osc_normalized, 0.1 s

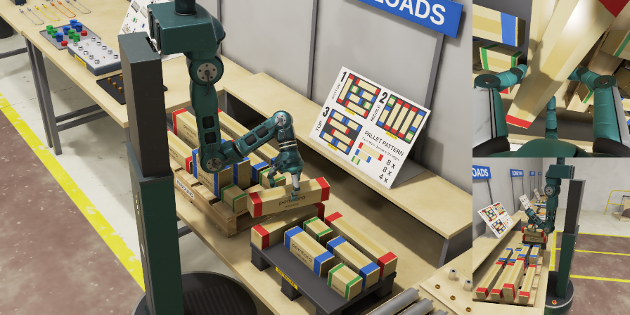R 328 -108 255, 0 1 -100, 0 100 1, 66, tips 0 -51 152, 31 18 151, -32 18 151. Base. Camera -377 -1626 1520, 27 78 -56, 94 -33 -1

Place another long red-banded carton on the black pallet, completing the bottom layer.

[-0.017, -0.112, -0.003, -0.003, 0.002, -0.108, 0.32, 0.000, 0.000, 0.000, 0.000, 0.000, 0.000, 0.000, 0.000, 0.000, 0.000, 0.000, 0.000]
